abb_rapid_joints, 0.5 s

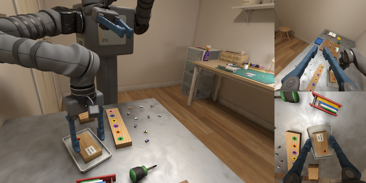R joints 74 57 -84 98 -131 101 6, 531 -337 68, 1 0 -100, 6 -100 0, 66. L joints 136 -15 -103 114 -149 117 -82, 438 -139 386, 93 6 -36, 9 -99 7, 20. Camera 913 -455 413, -71 57 -41, 61 79 4
T_ROB_R: MoveAbsJ [74.0,56.6,-83.7,97.6,-131.4,101.1,6.5], vmax, fine, tool0;
T_ROB_R: g_MoveTo 65.8;
T_ROB_L: MoveAbsJ [136.3,-15.4,-103.0,114.2,-149.4,117.4,-82.1], vmax, fine, tool0;
T_ROB_L: g_MoveTo 19.5;

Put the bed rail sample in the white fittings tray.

T_ROB_R: MoveAbsJ [79.4,57.4,-83.5,98.8,-130.1,107.3,3.7], vmax, fine, tool0;
